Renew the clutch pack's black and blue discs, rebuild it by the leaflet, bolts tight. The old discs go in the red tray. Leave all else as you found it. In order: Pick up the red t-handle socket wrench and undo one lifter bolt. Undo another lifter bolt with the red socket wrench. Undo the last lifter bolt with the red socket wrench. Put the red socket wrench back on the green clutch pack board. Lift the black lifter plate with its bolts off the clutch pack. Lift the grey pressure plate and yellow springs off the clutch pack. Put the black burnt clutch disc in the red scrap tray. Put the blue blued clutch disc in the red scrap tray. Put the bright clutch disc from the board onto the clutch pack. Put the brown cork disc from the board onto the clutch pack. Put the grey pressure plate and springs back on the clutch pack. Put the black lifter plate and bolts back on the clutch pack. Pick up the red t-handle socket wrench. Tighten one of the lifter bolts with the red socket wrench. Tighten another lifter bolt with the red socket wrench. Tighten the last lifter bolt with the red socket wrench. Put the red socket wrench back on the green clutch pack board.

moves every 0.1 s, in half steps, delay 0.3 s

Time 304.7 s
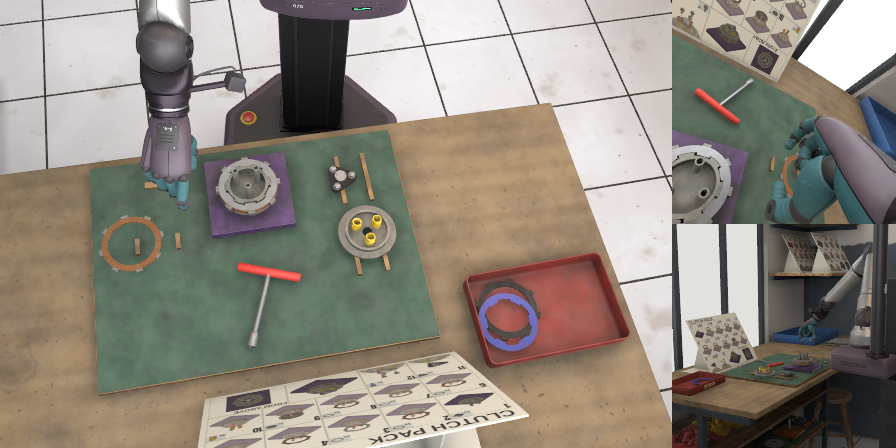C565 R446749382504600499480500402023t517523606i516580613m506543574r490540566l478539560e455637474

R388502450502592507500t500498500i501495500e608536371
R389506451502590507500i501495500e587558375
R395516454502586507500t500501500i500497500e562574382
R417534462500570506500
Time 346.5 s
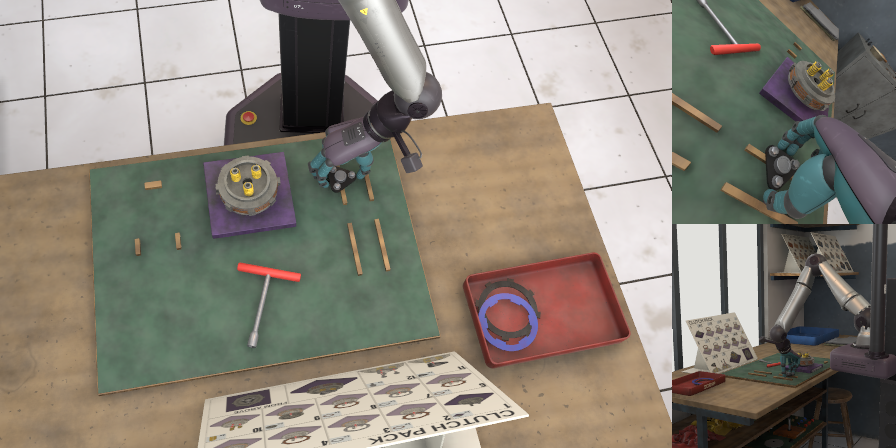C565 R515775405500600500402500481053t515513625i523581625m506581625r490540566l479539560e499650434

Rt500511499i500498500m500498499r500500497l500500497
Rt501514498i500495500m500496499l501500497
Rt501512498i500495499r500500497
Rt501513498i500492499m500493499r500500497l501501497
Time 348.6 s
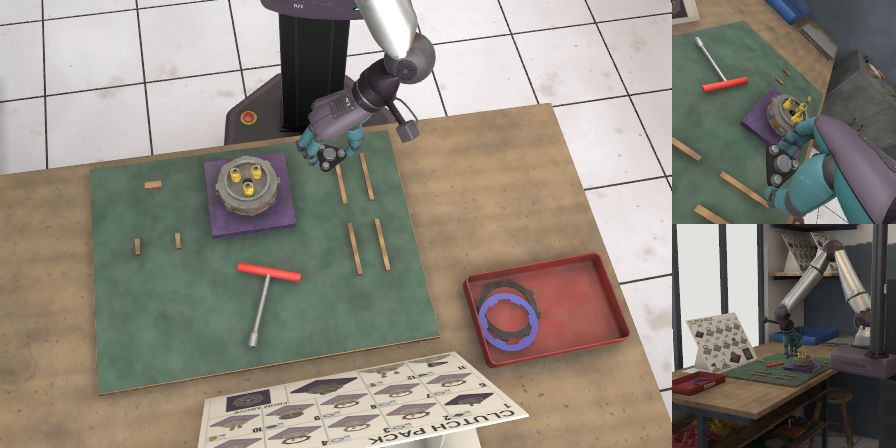C565 R504751402500600500405500468046t515517624i523578625m506578625r490542556l478542551e488631458

R392502482499460502500
R428510489499474502500
R461520493499486502500
R483522499
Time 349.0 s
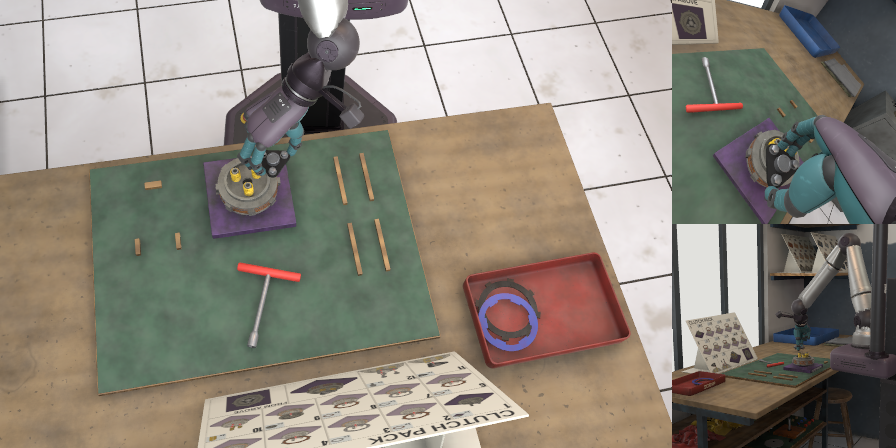C565 R482749398500600500417500444046t515517624i523578625m506578625r490542556l478542551e482628467

R494516500500498500500
hold
hold
hold
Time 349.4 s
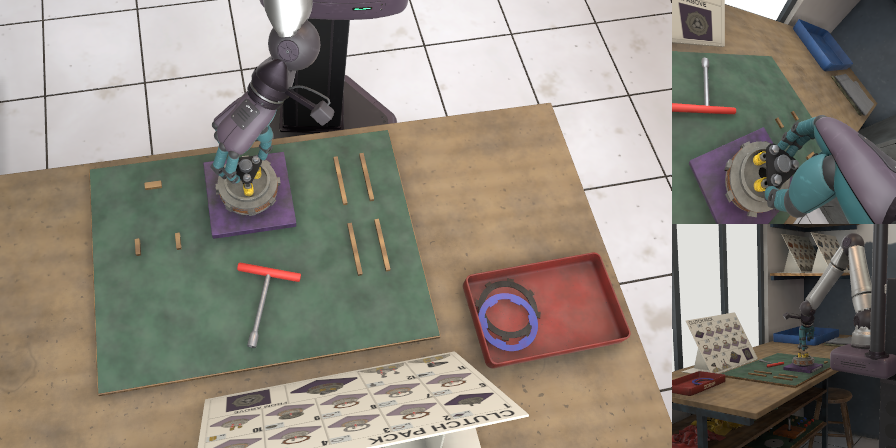C565 R473752396499600500425499434046t515517624i523578625m506578625r490542556l478542551e478629467

R499504502500496500500
R499508502502494501500
R499514504
R500514503
R500514503
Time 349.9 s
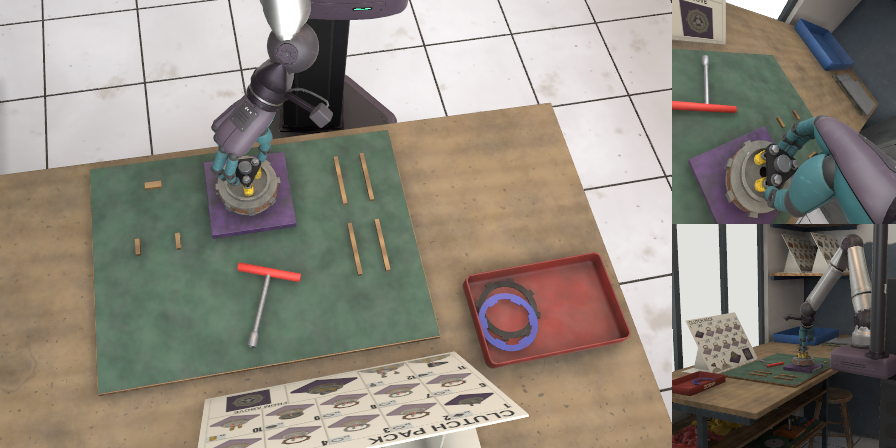C565 R473753396499600500425499434046t515517624i523578625m506578625r490542556l478542551e478630466

R499512502
R499508502
hold
R500502503
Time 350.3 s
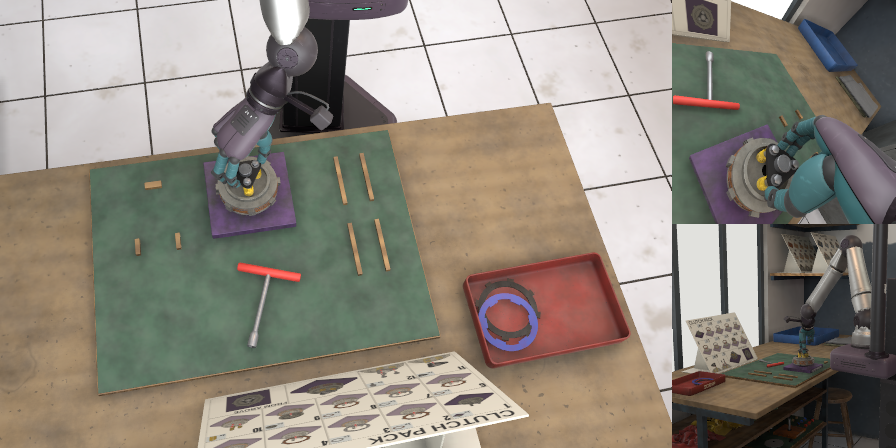C565 R473755396499600501427500432046t515517624i523578625m506578625r490542556l478542551e477631464

hold
hold
hold
hold
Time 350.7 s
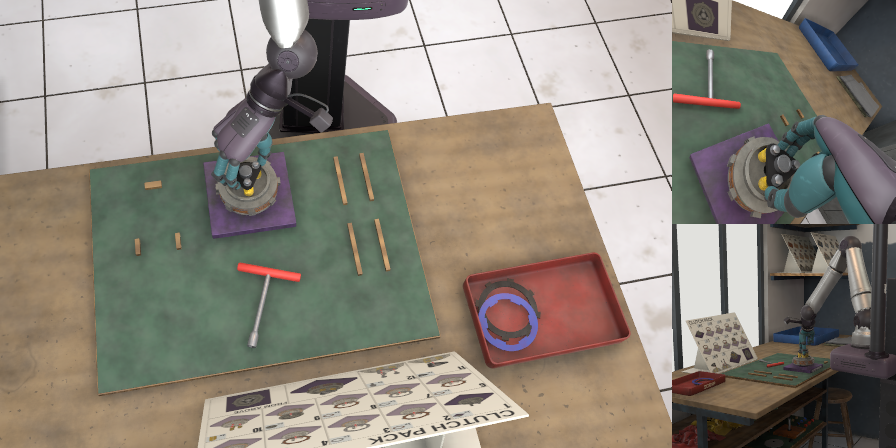C565 R473756396499600501427499432046t515517624i523578625m506578625r490542556l478542551e477631463

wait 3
R500500503
R500502503t501510499i500494500m500495499r500501500
Rt500503500i500498500m500498500
Rt500499500i500501500m500501500r500499500
Rt500497500i500503500m500503500r500499500
Rt500495500i500505500m500505500
Rt500492500i500507500m500507500r500499504l500499503
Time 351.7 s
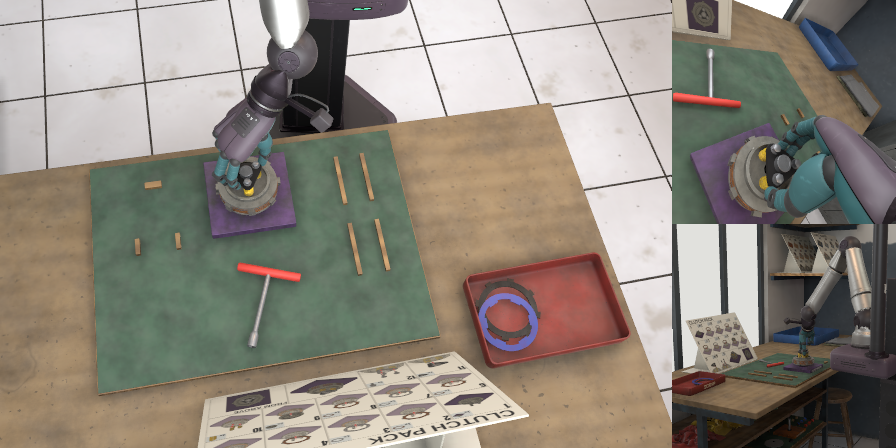C565 R473757396499600501427499432047t515516625i524579625m506578625r490543556l478542551e477631463

Rt500494500i500504500m500505500
Rt500497500r500499507l501498506
Rl501499503
Rr500500504
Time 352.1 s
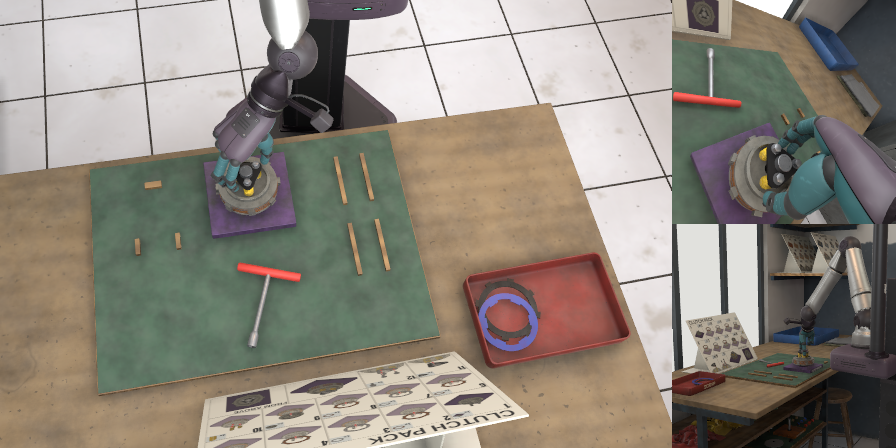C565 R473757396499600501427499432060t515510625i524585625m506584625r490541558l478541552e477632463

Rr500500502l500500502
Rr500500502
Rr500500502
Rl500500502
hold
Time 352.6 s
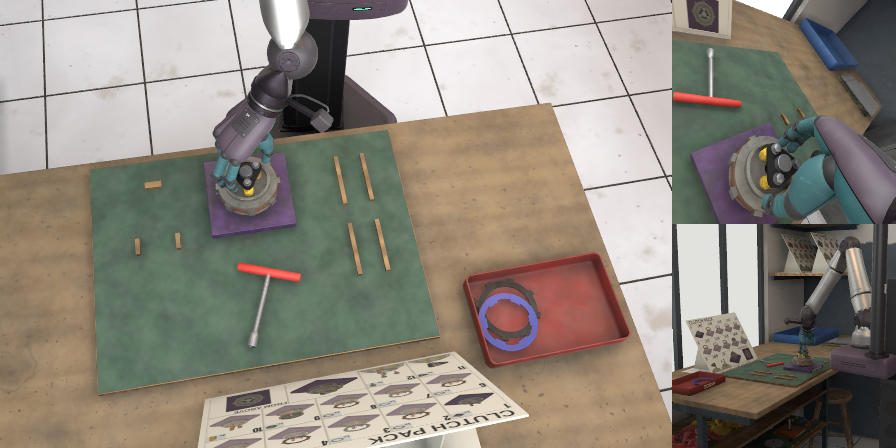C565 R473757396499600501427499432062t515508625i524586625m506586625r490540565l478539558e477632463

hold
R500476503
R500452503l501500500
R500432503
R500432503
R500450500
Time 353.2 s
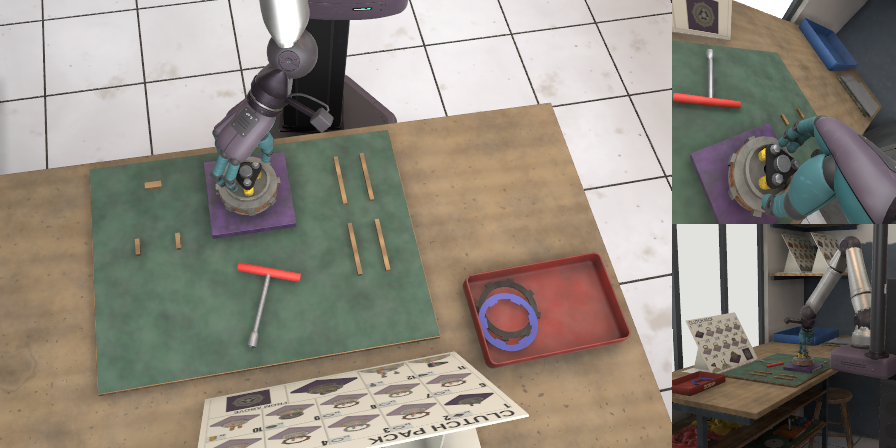C565 R473755396499600501426499432062t515508625i524586625m506586625r490540566l478539559e477631463

hold
hold
hold
hold
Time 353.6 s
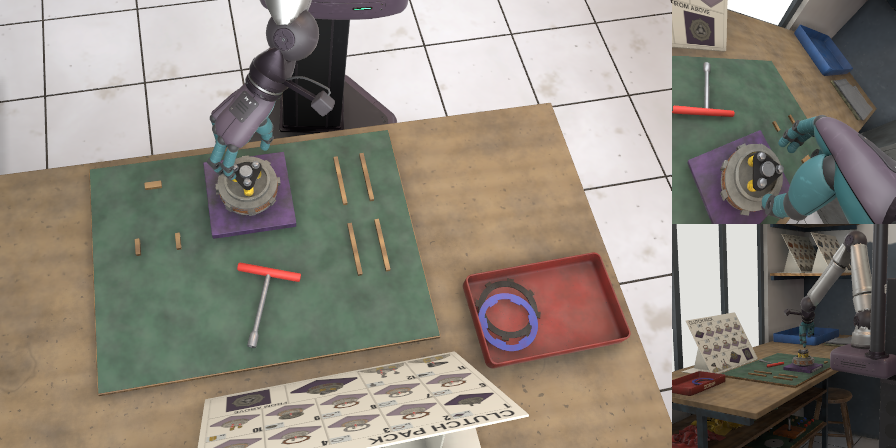C565 R473746396499600500427499432062t515508625i524586625m506586625r490540566l479539559e481627472

hold
Rt500498500i499503500m500495498
Rt500492501i497510501m499478490
Rt500485500i494516500m499465472
Rt500483498i493515498m500466457
Ri494509497m502480465
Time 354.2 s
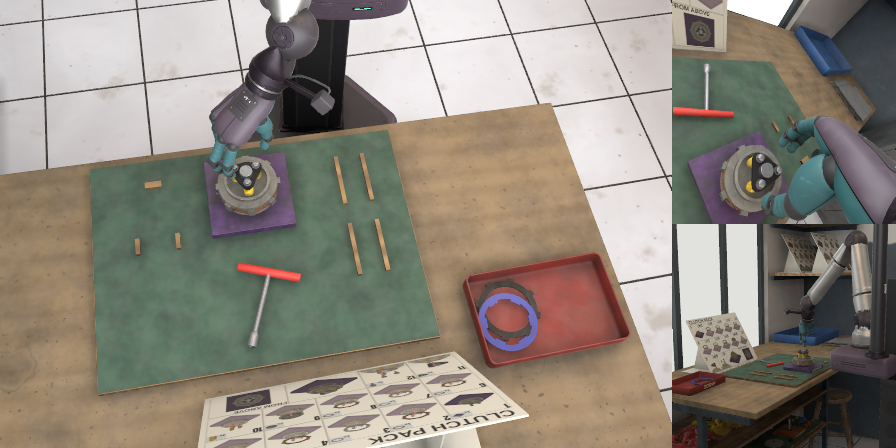C565 R473745396499600501427499432062t515508625i523586625m506585625r490540566l479539559e481626473

Rt500494498m501493481
Ri499504499m500498493
Rm500500495
Rm500500496
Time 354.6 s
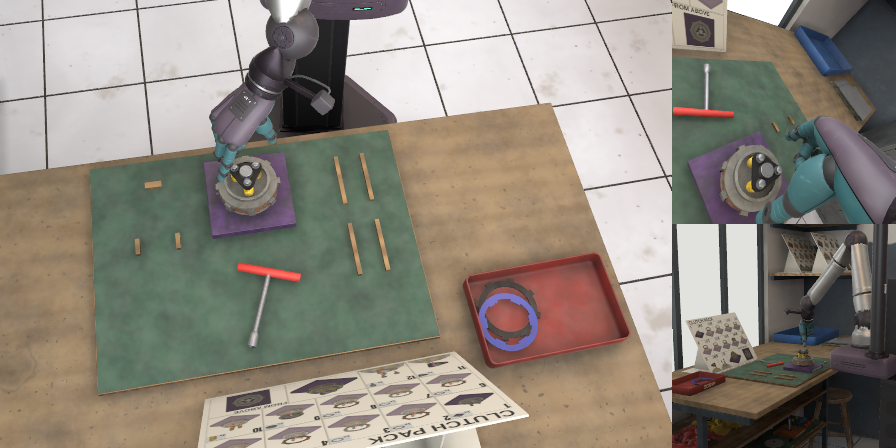C565 R473745396499600501427499432068t515490624i516602625m506545584r490540566l479539559e481626473

hold
hold
hold
hold
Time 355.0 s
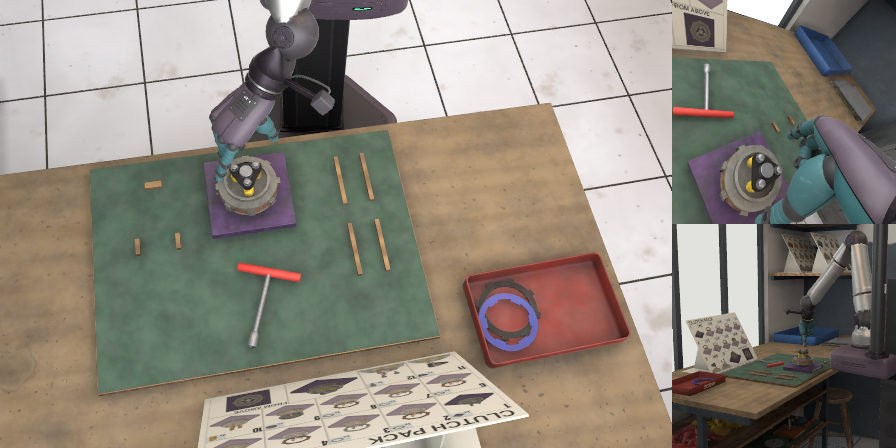C565 R473745396499600501427499432071t515488623i515606624m506544575r490540566l479539559e481626473

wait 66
R503498484500474500500t500506502i500494502
R507498467501450498500t500516501i500482499e476504501
R508498450501426498500t500517498e464510499
R510500441501416498500t500512496i500488494e453514494
R510498441498414499500t500509491i501488484e441522492
R512498442498418499500t501510485i501489485e410536492
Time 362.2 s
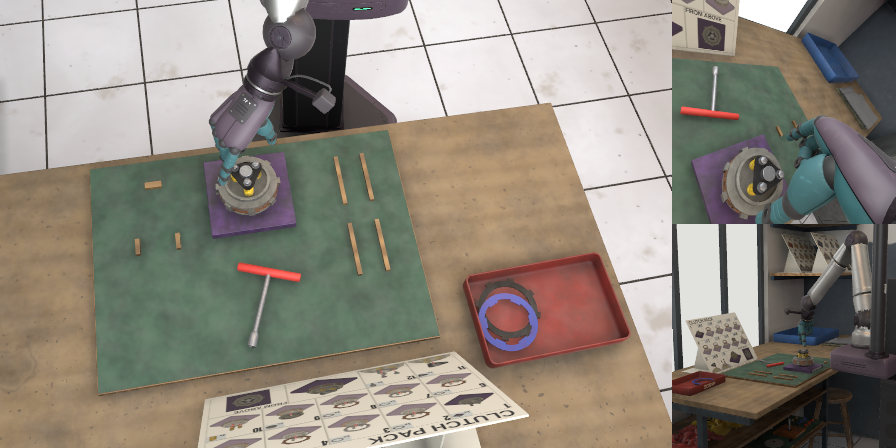C565 R474745394499600501434500424061t515494624i515598626m506543575r490540566l479539559e480626473

R511498444498420499500t501511487i501491490e369560497
R509498442498420499500t501511491i501491497e331594502
R509496442498418499500t501510497i501495500e310632502
R510492438497414497500t501510499i501495500e311668495
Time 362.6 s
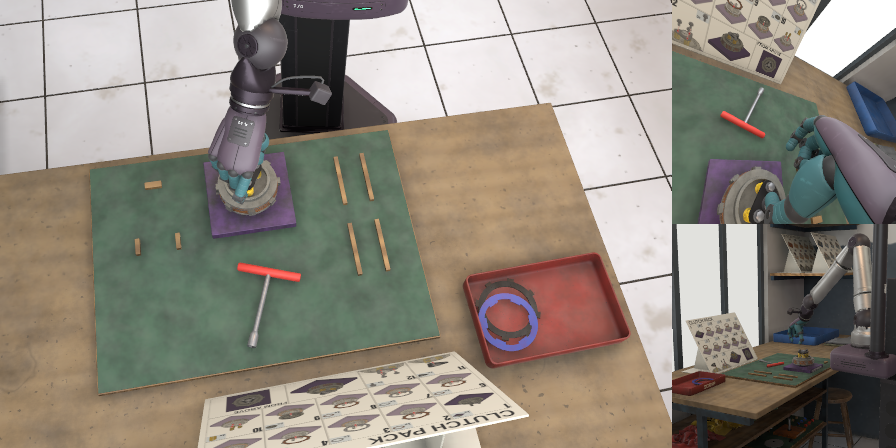C565 R476746384499600502476502403034t516511615i516577611m506543575r490540566l479539559e471630472

R510492438497412497500t501506500e335692482
R510494435497408497500t499497499i500497499m500500499r500500499
R511496437497408497500t500495500i500497500m500500499r500499500
R511498437498406499500t500501500i500497500m500501500r500500501
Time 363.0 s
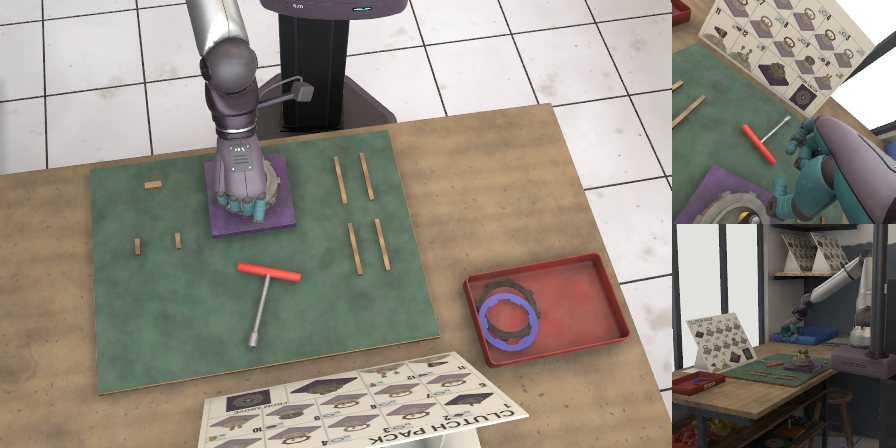C565 R478746375498600502521502402017t517524607i517570608m506543575r490540566l479539559e443648471

R514500436498406499500t501503500m500500501r500500501
R514504436498406499500t500504500e534614388
R515514439500410497500t500501499i500498499m500499500r500500499e558596381
R514534446501420498500t500501500i500499500m500500499e570582392
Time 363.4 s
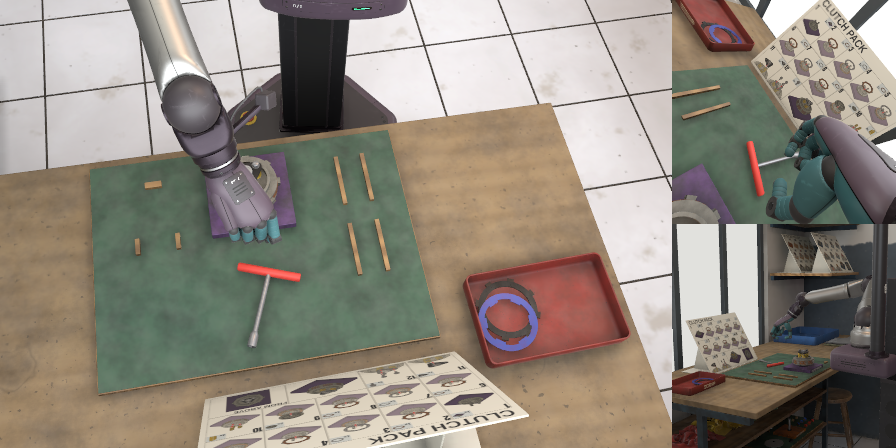C565 R479745363499600500566501425017t517523607i517567608m506543574r490540566l479539559e427678463

R512552461500438500500t500501499i500498499
R508568478500462500500t500501500i500501500m500501500
R505578491
R501582498m500500501
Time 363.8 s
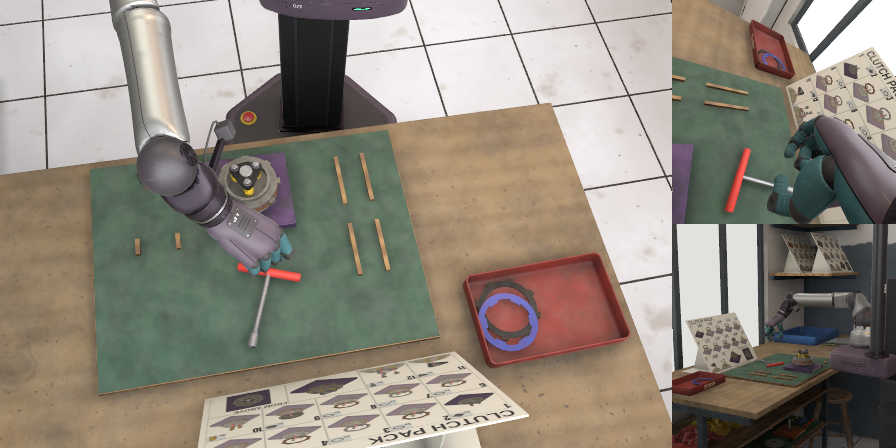C565 R482748352500600500596500471012t517527606i517565608m506543574r490540566l479539559e436697441

R500584500499498502500
R500580500
R500568503e504538495
R500544503e503528497
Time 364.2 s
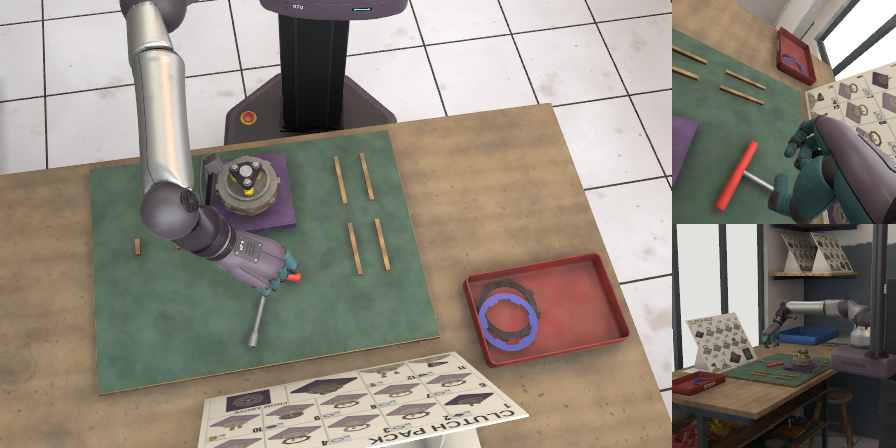C565 R482759350500600500598500482012t517528606i518566607m506544574r490540566l479539559e439703438

R500520503e501518498
hold
hold
hold
